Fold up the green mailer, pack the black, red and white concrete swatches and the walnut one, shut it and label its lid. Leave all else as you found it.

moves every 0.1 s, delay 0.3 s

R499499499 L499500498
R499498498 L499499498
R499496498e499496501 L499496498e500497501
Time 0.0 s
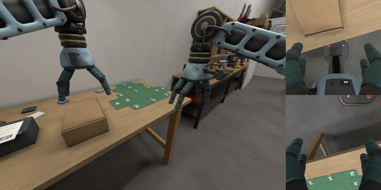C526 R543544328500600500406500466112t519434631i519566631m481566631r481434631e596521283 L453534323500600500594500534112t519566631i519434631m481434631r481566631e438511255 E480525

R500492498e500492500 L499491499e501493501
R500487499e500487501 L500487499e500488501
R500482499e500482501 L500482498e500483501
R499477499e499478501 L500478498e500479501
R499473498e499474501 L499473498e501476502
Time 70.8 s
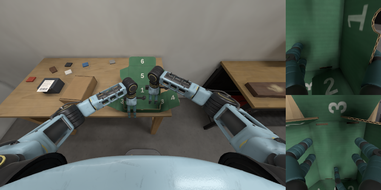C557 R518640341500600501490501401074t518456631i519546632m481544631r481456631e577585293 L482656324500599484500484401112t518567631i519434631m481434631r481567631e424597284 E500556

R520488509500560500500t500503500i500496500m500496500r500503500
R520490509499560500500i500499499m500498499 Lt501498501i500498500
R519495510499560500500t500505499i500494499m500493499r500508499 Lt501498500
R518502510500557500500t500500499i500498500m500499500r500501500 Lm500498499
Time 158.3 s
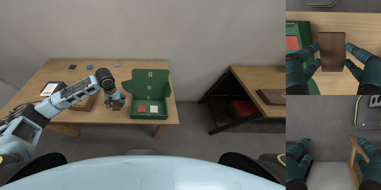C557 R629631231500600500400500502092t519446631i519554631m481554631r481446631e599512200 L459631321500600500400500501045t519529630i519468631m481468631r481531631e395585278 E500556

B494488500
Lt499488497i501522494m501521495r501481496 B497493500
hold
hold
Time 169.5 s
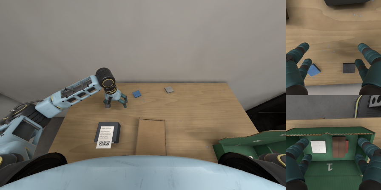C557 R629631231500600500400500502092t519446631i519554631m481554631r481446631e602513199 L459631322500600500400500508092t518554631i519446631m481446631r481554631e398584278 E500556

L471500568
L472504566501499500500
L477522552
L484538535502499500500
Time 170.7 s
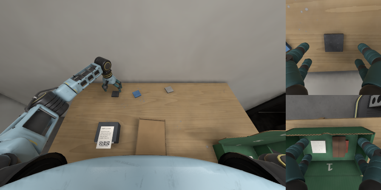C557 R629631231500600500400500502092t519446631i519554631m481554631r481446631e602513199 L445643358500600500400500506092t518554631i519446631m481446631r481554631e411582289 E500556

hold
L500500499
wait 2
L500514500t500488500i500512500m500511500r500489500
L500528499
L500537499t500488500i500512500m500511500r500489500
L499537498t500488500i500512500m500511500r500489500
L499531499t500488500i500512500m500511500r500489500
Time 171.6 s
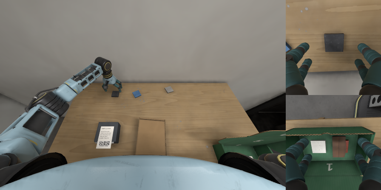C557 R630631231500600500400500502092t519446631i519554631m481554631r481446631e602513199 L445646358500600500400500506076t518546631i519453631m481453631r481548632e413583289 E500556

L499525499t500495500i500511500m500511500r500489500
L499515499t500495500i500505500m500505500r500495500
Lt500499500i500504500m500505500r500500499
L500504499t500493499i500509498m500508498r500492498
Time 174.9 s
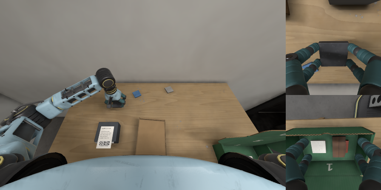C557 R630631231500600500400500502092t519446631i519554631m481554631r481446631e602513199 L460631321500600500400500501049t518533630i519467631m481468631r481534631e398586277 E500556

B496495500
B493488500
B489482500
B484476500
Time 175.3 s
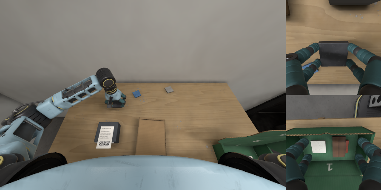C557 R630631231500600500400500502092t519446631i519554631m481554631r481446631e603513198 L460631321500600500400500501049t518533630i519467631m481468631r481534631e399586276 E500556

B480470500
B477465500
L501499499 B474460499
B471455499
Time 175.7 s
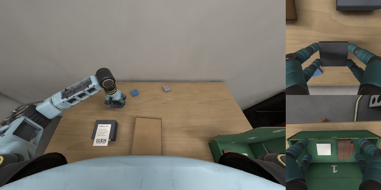C557 R630631231500600500400500502092t519446631i519554631m481554631r481446631e603513198 L460631320500600500400500501049t518533630i519467631m481468631r481534631e398586276 E500556

B468451500
B466448500
B464445499
B462442499
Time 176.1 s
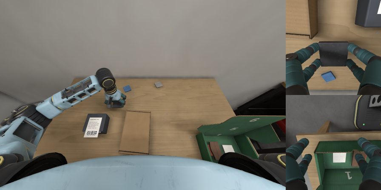C557 R630631231500600500400500502092t519446631i519554631m481554631r481446631e605513197 L460631321500600500400500501049t518533630i519467631m481468631r481534631e401586275 E500556

B461440500
B460439500
B460438499
B459438499
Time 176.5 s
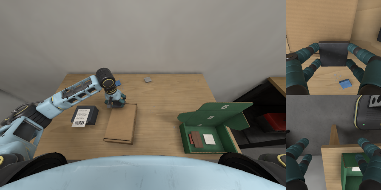C557 R630631231500600500400500502092t519446631i519554631m481554631r481446631e606513197 L460631321500600500400500501049t518533630i519467631m481468631r481534631e401586275 E500556

B460438500
B460439500
B462441499
B463444499
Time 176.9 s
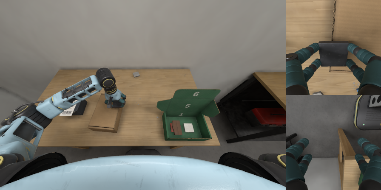C557 R629631231500600500400500502092t519446631i519554631m481554631r481446631e605513197 L460631321500600500400500501049t518533630i519467631m481468631r481534631e401586275 E500556

B465447500
B468451500
B471455500
B473459499
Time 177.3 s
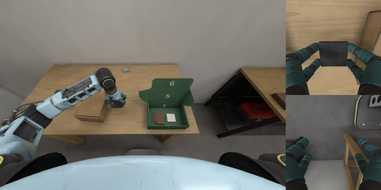C557 R629632231500600500400500502092t519446631i519554631m481554631r481446631e604513197 L460631321500600500400500501049t518533630i519467631m481468631r481534631e400586275 E500556

B476463499
B480469500
B484475500
B487481500
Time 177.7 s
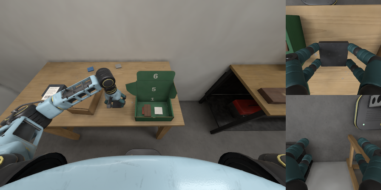C557 R629631231500600500400500502092t519446631i519554631m481554631r481446631e603513198 L460631321500600500400500501049t518533630i519467631m481468631r481534631e399586276 E500556

B491487500
B495493500
hold
hold
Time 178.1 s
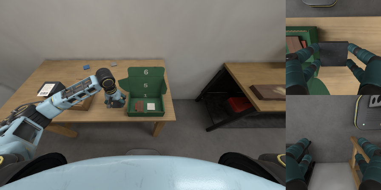C557 R629631231500600500400500502092t519446631i519554631m481554631r481446631e601512199 L460631321500600500400500501049t518533630i519467631m481468631r481534631e397586277 E500556

hold
hold
hold
hold
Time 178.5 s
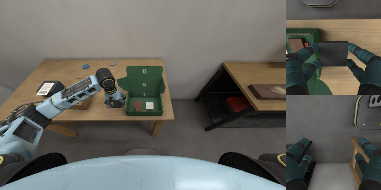C557 R629631231500600500400500502092t519446631i519554631m481554631r481446631e602513199 L460631321500600500400500501049t518533630i519467631m481468631r481534631e398586277 E500556

R484500519 L521499502
R469499541 L542500507
R464500562 L559500511
R469501572 L565500513
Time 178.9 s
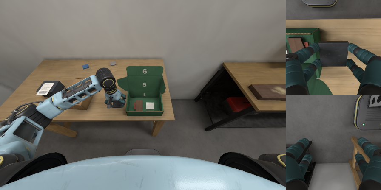C557 R629631231500600500400500502092t519446631i519554631m481554631r481446631e602512200 L460631321500600500400500501049t518533630i519467631m481468631r481534631e399586278 E500556

R472501575e531521531 L567499511
R469500573e532528530 L567498510501499500500
R462499570501499500500e532534530 L567498509
R455499566 L565499510
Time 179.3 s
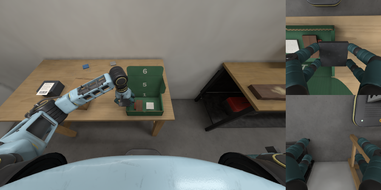C557 R618631254500600499400500502092t519446631i519554631m481554631r481446631e611514210 L481632325500600499400500501049t518533630i519467631m481468631r481534631e416589287 E500556

R448499562 L562504510
R442499557 L555510509
R436499550 L537509505
R432499544 L519505502
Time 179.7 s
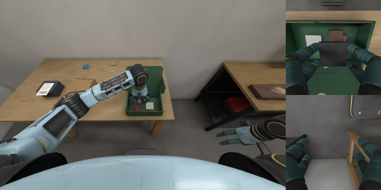C557 R607632274500600499400500501092t519446631i519554631m481554631r481446631e621526222 L501632328499600499400499501049t518533630i519467631m481468631r481534631e436588294 E500556

R432499544
R435499547502500500500
R441499554
R445499558e471572564
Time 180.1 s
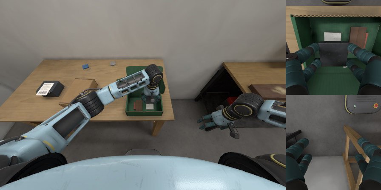C557 R586632291500600499400500501092t519446631i519554631m481554631r481446631e626548237 L512634330499600500400499501049t518533630i519467631m481468631r481534631e445587294 E500556

R447499561e461559566
R449499558501499500500
R462499541 Li500531490r500471492
hold
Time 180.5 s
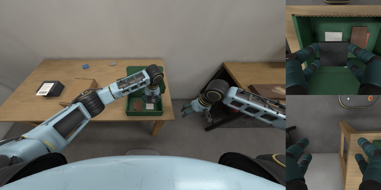C557 R568632309500600499400500501092t519446631i519554631m481554631r481446631e620573258 L513634330500600500400500501049t518533630i519467631m481468631r481534631e446587294 E500556

R492500506
hold
hold
hold
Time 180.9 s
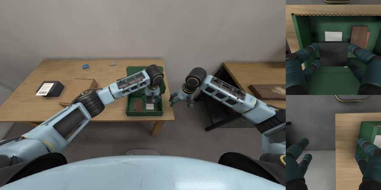C557 R557632321500600499400500501092t519446631i519554631m481554631r481446631e612580268 L513635329500600500400500500049t518533630i519467631m481468631r481534631e446587293 E500556

hold
hold
R498499499 L498499499
R498499499 L498499499
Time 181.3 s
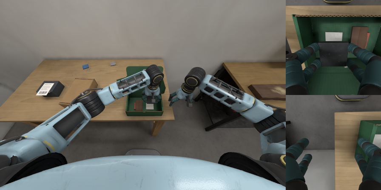C557 R556632322500600500400500501092t519446631i519554631m481554631r481446631e611580269 L513635330500600500400500501049t518533630i519467631m481468631r481534631e446587293 E500556

hold
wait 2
L499519499
L500538498
L500550498
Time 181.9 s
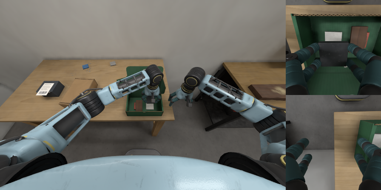C557 R556632322500600500400500500092t519446631i519554631m481554631r481446631e611580269 L513635330500600500400500501049t518533630i519467631m481468631r481534631e445587293 E500556

L500548498
L499538498
L499527499
L499516499
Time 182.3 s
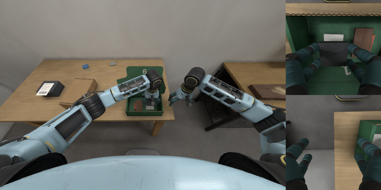C557 R556632322500600500400500500092t519446631i519554631m481554631r481446631e611580269 L513646330500600500400500500049t518533630i519467631m481468631r481534631e447591291 E500556

hold
hold
hold
hold
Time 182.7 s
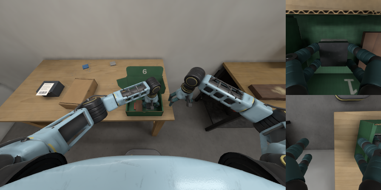C557 R556632322500600500400500500092t519446631i519554631m481554631r481446631e611580269 L513655330500600500400500500049t518533630i519467631m481468631r481534631e448592289 E500556

hold
hold
L499499498
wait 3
Rt500506500i500494500m500495500r500506500 Lt500485497i500524493m500522494r500478495
Rt500512500i500488500m500489500r500512500 Lt500495499i500508499m500508499r500492499
Rt500512500i500488500m500489500r500512500 Lt500501500i500499500m500499500r500501500
Rt500511500i500489500m500489500r500512500 Lt500503500i500497500m500497500r500503500
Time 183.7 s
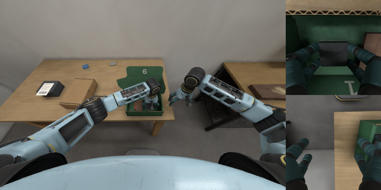C557 R556632322500600500400500500090t519447631i519553631m481554631r481447631e611580269 L513656329500600500400500501050t518533630i519467631m481468631r481534631e448593289 E500556

Rt500505500i500495500m500496500r500505500 Lt500505500i500495500m500495500r500505500
Rt500503500i500496500m500496500r500504500 Lt500505500i500495500m500494500r500505500
Rt500502500r500503500 Lr500503500
Rt500506499i500491499m500491499r500509499 Lt500501501i500498500m500498500
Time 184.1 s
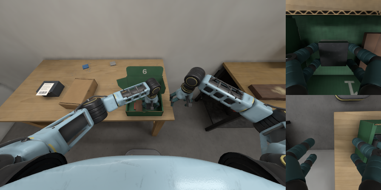C557 R556632322500600500400500500065t519460631i519541631m481542631r481459631e611580269 L513656329500600500400500501055t518536630i519464631m481465631r481536631e448593289 E500556

Rt500502500i500497500m500498500r500503500
Rt500499500i500501500m500499500r500499500
Ri500503500 L499497498
L499487498
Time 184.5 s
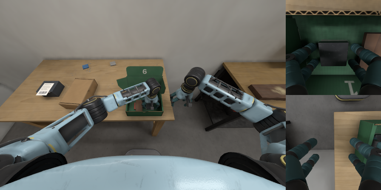C557 R556632322500600500400500500054t519465631i519535631m481537631r481465631e611580269 L513656330500600500400500501063t518540631i519461631m481461631r481540631e448593289 E500556

R499496499 L499473498
R499478502 L499455496
R499457506 L497441495
R498441510502497501500 L487435493500503500500
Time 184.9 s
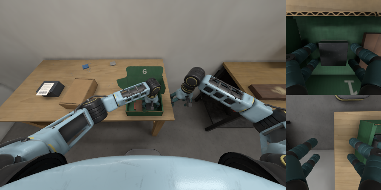C557 R556632322500600500400500500059t519462631i519538631m481538631r481462631e611580269 L513654329500600500400500501062t518539631i519461631m481461631r481540631e447592290 E500556

R495436512504494501500 L474436494499508499500e472483512
R485440515505491501500e491481523 L458445495499520497500e457482511
R473448519506489501500e486475530 L446453497499533496500e442476508
R459460524507488501500e478476535 L437460499500543495500e435475502
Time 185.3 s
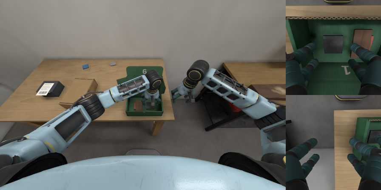C557 R556619324500600501400500499060t519462631i519538631m481538631r481462631e610576272 L511635328500600501400500502062t518539631i519461631m481461631r481540631e442588293 E500556

R450473528508488502500e469483537 L434463499500547494500e435476495
R448487533508489502500 L433464498500549494500
R453498535507490501500 L434464499501549493500
R467503527 L437464505502549493500
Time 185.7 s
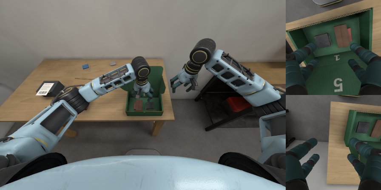C557 R547602332498600508401499487060t519462631i519538631m481538631r481462631e604568283 L495619327505600500407505537062t518539631i519461631m481461631r481540631e422580294 E500556

L442465515504549493500
L455469532505548493500
L470475548506547492500
L489486560506541493500
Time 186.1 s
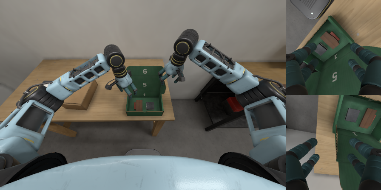C557 R534601342496599514403499477060t519462631i519538631m481538631r481462631e595568291 L474608328513599497441510580062t518539631i519461631m481461631r481540631e405574288 E500556

L501497562505534494500
L506502545504522497500
hold
hold
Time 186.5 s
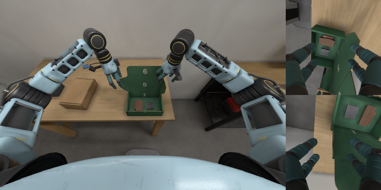C557 R533601343495599515403499477060t519462631i519538631m481538631r481462631e595568291 L465600347520598494494508600062t518539631i519461631m481461631r481540631e408568293 E500556

R499498497501499500500
hold
hold
hold
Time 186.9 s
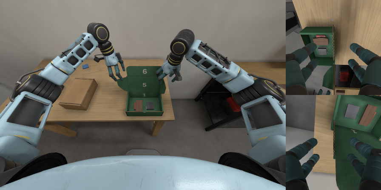C557 R533601343495599515403499477060t519462631i519538631m481538631r481462631e594568291 L466601352521598494504506600062t518539631i519460631m481461631r481540631e412567295 E500556

hold
hold
R501499498 L501500499
hold
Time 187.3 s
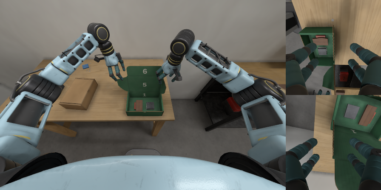C557 R533601343495599515403499476060t519462631i519538631m481538631r481462631e595568291 L466601353521598494504505600062t518539631i519460631m481461631r481540631e412567295 E500556

hold
R501500499 L501499499
hold
hold
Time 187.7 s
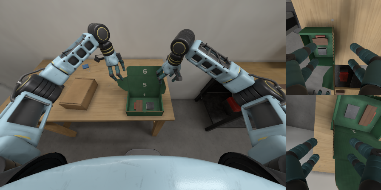C557 R533601343495599515403499476060t519462631i519538631m481538631r481462631e595568291 L466601353521598494504505600062t518539631i519460631m481461631r481540631e412567295 E500556

hold
R500513498500501500500t500512500i500488500m500488500r500512500 L500514497500499500500t500488500i500512500m500512500r500488500
R499527497500502500500 L500528496500498500500
R499539496t500512500i500488500m500488500r500512500 L500539496500497500500t500488500i500512500m500512500r500488500
R499540496500503500500t500512500i500488500m500487500r500512500 L500540495500494500500t500488500i500512500m500512500r500488500
R499529497500505500500t500512500i500488500m500487500r500512500 L500529492501483501500t500487500i500512500m500512500r500488500
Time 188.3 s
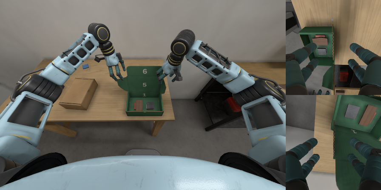C557 R533603343495599515403499476049t519468631i519533631m481533631r481467631e595570290 L466603353521598494503505600052t518534631i519465631m481465631r481535631e412569295 E500556

R498515498501507500500t500512500i500488500m500487500r500513500 L501515488501471501500t500487500i500512500m500512500r500488500
R497505498501509500500t500502499i500497499m500496499r500503499 L503504485501462502500t500494500i500511500m500511500r500489500
R497500498501510499500t500506498i500491497m500490497r500510497 L504500484500458502500t500495500i500505500m500505500r500495500e489505491
R497499498500511499500t500501499i500498499m500497499r500503499 L505499485500456502500t500499500i500505500m500504500r500495500
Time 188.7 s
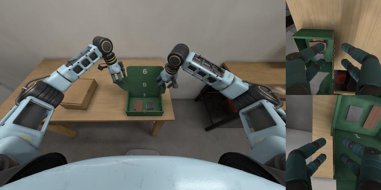C557 R533615342496599515402499481020t519483631i519519631m481518632r481481631e595574288 L467615351520598497492505600023t518518631i519479631m481479631r481521631e410574291 E500556

R498499499500511499500t500507498i500491497m500491497r500509497 L507499487500456502500t500495498i500504498m500504498r500496498
R498500499500511500500t500509497i500487495m500487494r500513495 L509499488500456502500t500491496i500510496m500511495r500491496
R498500498500511500500t500511496i500484493m500484492r500516493 L511499488500456502500t500488494i500512494m500515493r500488494
R497499498500511500500i500489495 L512498489500455501500t500489496i500509496r500491496
